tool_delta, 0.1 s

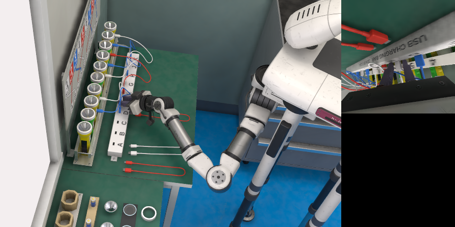R -27 1458 1329, -71 50 49, -57 0 -82, 25. Base. Camera 2285, 9 75 66, 99 -12 0

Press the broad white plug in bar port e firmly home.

R500500500500500500475 B500500500
